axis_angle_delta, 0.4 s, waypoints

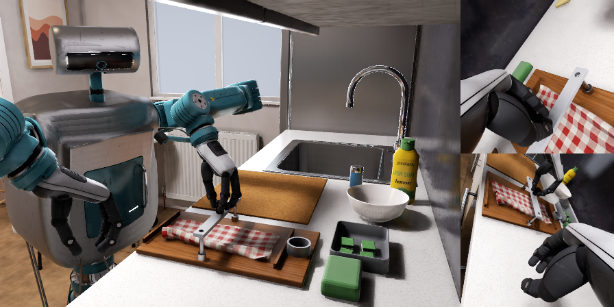R 490 -319 1036, 0 0 -100, 40 92 0, 20, tips 15 29 124, 21 64 125, 4 64 125. L 520 -17 1005, 0 0 -100, -99 15 0, 9, tips 16 -32 124, 22 -55 125, 4 -56 125. Base. Camera 980 -628 1322, -56 79 -26, 82 57 -1

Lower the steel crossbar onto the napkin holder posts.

right position: 0.0 0.0 0.0; gripper: 2.0; thumb: 0.0 0.1 0.1; index: 0.0 0.0 0.0; middle: 0.0 0.1 0.0
left position: 0.0 0.0 -0.9; rotation: -0.36 -0.90 -0.26 0.1; gripper: 0.0; thumb: 0.2 -1.3 -0.4; index: -0.1 0.9 -0.4; middle: 0.0 0.4 -0.2
base: 0.0 0.0 0.0
